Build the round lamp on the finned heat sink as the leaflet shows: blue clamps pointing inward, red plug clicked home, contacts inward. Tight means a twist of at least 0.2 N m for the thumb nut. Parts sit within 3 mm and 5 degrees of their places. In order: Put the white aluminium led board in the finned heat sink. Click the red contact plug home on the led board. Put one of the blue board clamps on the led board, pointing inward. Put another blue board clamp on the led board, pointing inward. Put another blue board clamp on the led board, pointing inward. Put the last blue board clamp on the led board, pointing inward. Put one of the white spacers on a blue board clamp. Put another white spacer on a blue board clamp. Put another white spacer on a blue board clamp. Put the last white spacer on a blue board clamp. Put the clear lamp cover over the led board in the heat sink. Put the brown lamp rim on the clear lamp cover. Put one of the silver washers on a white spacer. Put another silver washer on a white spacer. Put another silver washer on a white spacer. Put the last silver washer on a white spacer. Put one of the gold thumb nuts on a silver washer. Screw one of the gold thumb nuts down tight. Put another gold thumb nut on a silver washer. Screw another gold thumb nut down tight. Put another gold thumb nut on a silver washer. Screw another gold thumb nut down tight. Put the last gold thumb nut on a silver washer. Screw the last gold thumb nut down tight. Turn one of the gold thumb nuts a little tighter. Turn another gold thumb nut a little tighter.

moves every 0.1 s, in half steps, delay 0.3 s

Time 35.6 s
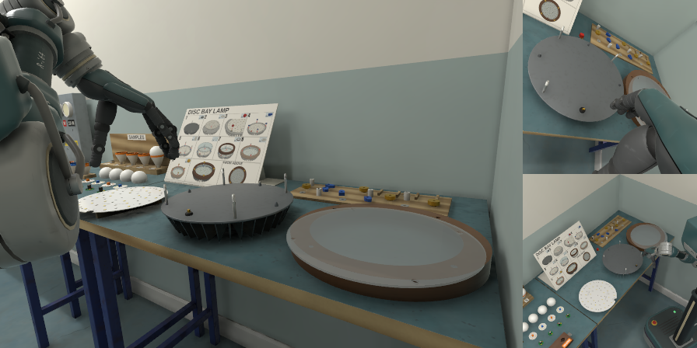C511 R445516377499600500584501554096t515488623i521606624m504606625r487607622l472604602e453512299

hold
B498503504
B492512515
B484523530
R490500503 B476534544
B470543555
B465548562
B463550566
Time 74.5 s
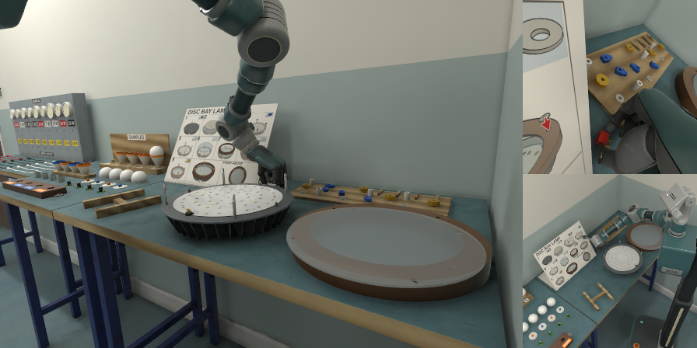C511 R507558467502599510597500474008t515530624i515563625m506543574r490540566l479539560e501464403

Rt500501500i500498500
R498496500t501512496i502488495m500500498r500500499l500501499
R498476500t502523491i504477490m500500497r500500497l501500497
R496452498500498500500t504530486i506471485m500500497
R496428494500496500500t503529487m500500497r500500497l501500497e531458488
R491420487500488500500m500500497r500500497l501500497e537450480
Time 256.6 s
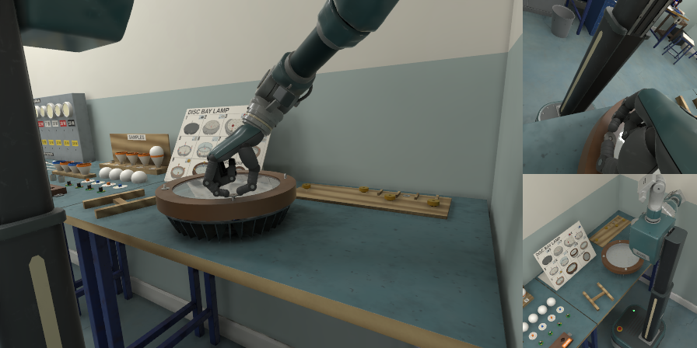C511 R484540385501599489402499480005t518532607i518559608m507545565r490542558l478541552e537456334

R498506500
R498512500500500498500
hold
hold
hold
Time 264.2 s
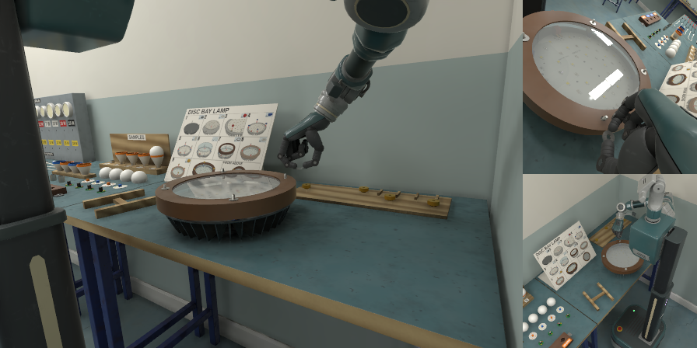C511 R515535425498599489402500518005t518533606i518560608m507545564r490541558l478541552e540463353

hold
R498500500500500500500
hold
R498500502
R499506510
R501512516502500502500e499506518
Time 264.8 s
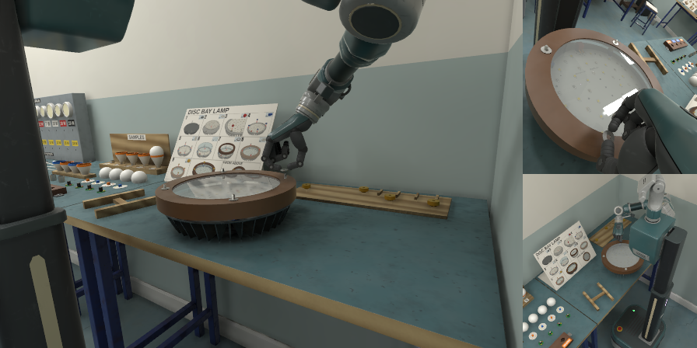C511 R511537424498599488400499506005t518533606i518560608m507545564r490541558l478541552e540465355

R501516512e499504514
R500516504
R498510500
hold
hold
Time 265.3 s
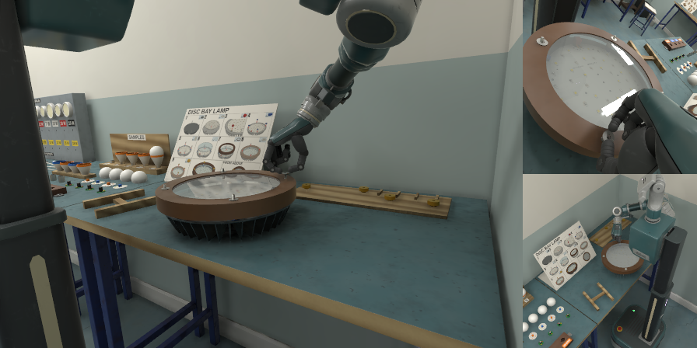C511 R512540427497599489400498507005t518533606i518560608m507545564r490541558l478541552e539466358

R498506500
R498514500500500498500
R498510498
R498502498
hold
hold
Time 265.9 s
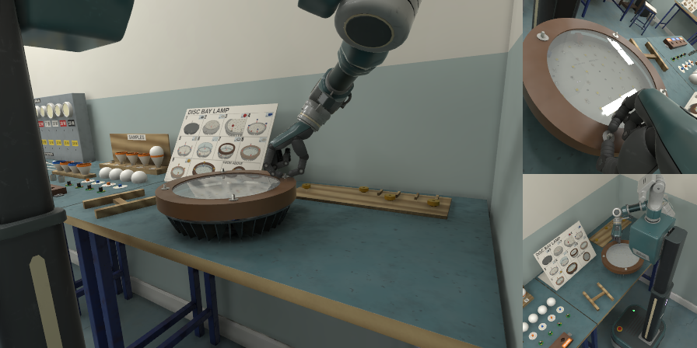C511 R512542427498599489400498506005t518533606i518560608m507545564r490541558l478541552e539467358

Rt500501500i501497499
Rt500499500i500499500
Ri500501500
Rt500498500i500502500
Rt500497500i500503500
R498498500t500496501i499504500
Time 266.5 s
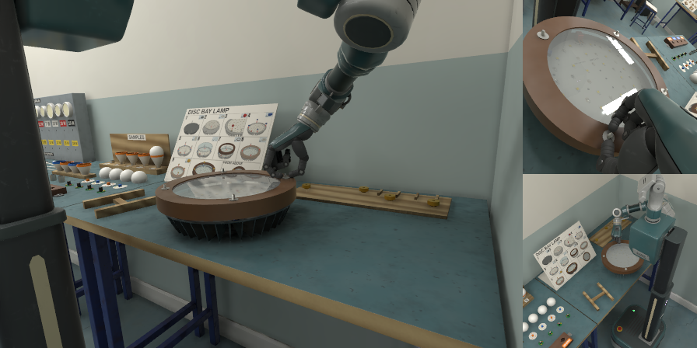C511 R512542427498599489400498506005t518532606i518560608m507545564r490541558l478541552e539467358

R498486500t499492502i498509500m500499504r500500502l500499502
R500472500502502500500t499492502i498509500m500499507r500499504l500499504
R520474501502512500500t499497500i499505500m500499507l500499503
R544486505502526500500i500501500m500500506
R571494511502540498500t500502499i500499500r500500502l500500502
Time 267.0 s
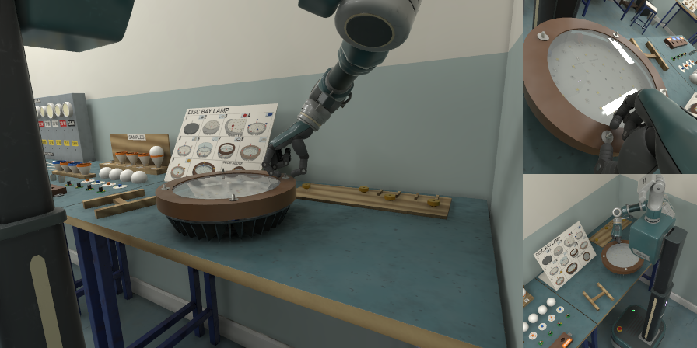C511 R512539427498599490400498507017t517525607i517568607m507544568r490541559l478540554e540466357

R589498514504550498500i500499500
R591498512504552496500r500500502
R582500509504548496500r500500502l500500502
R554510507502532498500
R524518506500516498500r500500502
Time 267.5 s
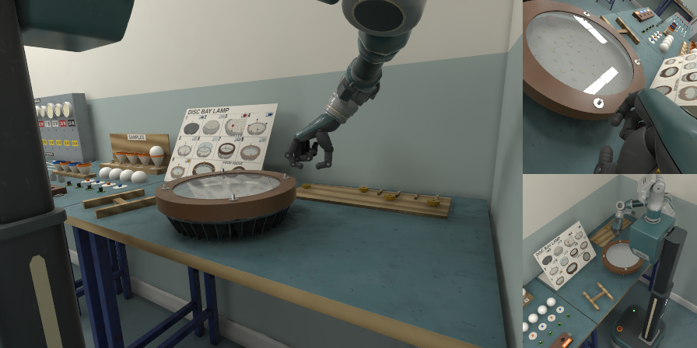C511 R532538430496600493409499542016t517525607i517569607m507544574r490540563l478540557e540462352

R504514502m500500501l501499501
hold
R498500498
hold
hold
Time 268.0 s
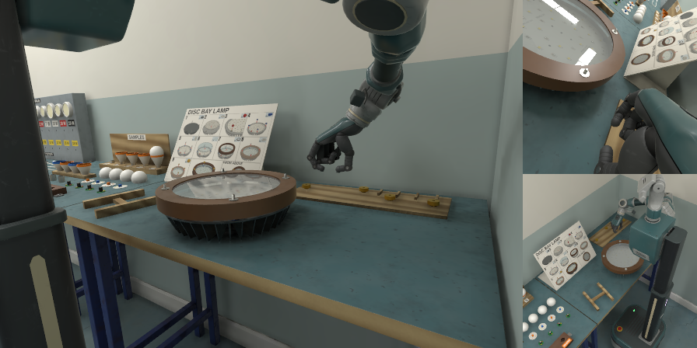C511 R539541431496600494417500556016t517525607i517569607m507544574r490540565l479539559e540463351

Rt501498504i500504506m499500504
Rt501488513i500515515m498505522
R496498500t500475517i504528517m498522542
Rt498468512i506530510m501554545
Rt499475505i505519502m503553529
Rt498487500i503508499m501539510
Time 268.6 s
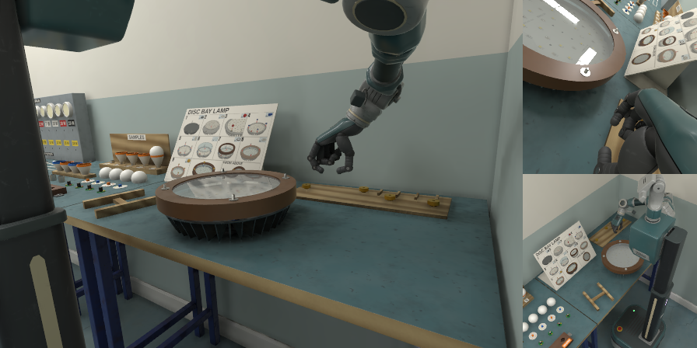C511 R540541431496600494417500556028t518519615i517580619m504544588r490540565l479539559e540463351

Rt499495499m500518500
Ri501501500
R500500500500502500500t499505501i501498501m500499499
R518504501502512500500t500511501i500492501m500491499
R542508505502524498500t500512501i500488501m500489500
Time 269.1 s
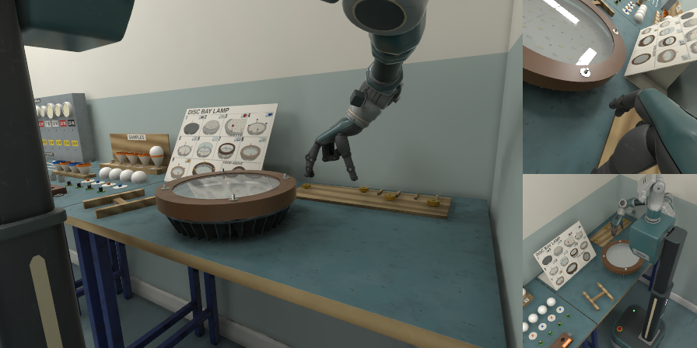C511 R539541431496600494417500556096t515489623i523605624m506604626r490540565l479539559e540463351

R566512508502538496500t500511500i500488500m500488500e502498504
R581516513502548496500t500510500i500490500m500488500
R595518514502554496500t500511500i500489500m500488500
R597520514502556494500t500512500i500489500m500488500
R591516514502552494500t500511500i500490500m500488500
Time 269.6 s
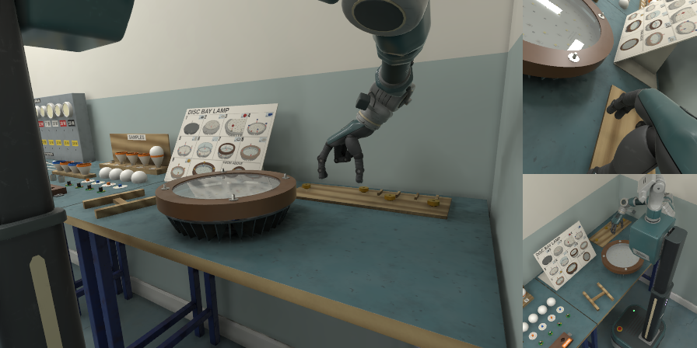C511 R551543432496600496431500573074t515503625i524592626m506592625r490540565l479539559e540463352

R577514511502546494500t500510500i500489500m500490500
R558510510500536496500t500503500i500495500m500495500
R540506507500524496500t500502500i500495500m500497500
R518502503500512496500
R502500500500504498500t500505499i500496499m500496499r500500499l500500499
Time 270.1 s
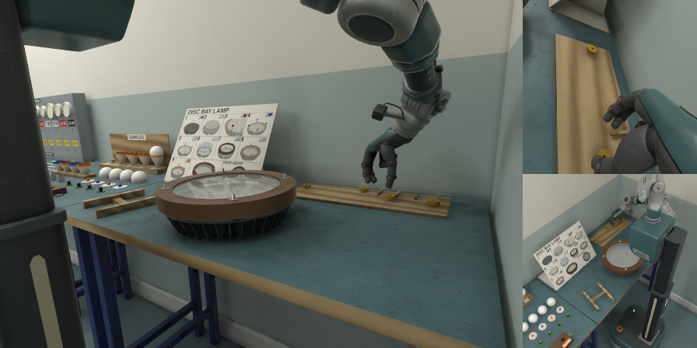C511 R575548436499600499471501596041t515519625i523575626m506574625r490540565l479539559e539466357

Rt500501500i500498500m500499500r500500501l500500501
Rt500502500i500499500
Ri500501500l500500501
Rm500501500
hold
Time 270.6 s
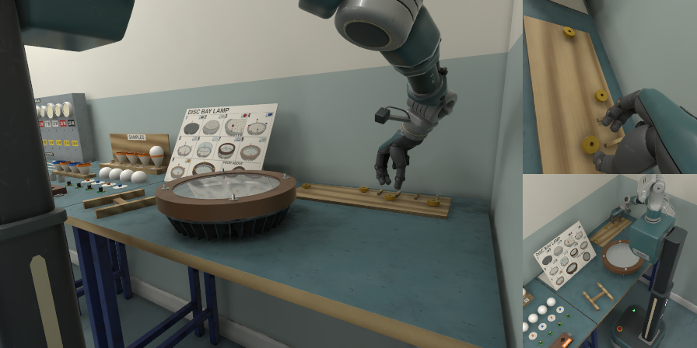C511 R579549437500600499479501598035t515522625i523572625m506572625r491540566l479539560e539467358

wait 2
R495514492500502500500
R491532487
R491540489500502500500
R494534496
R498520500
hold
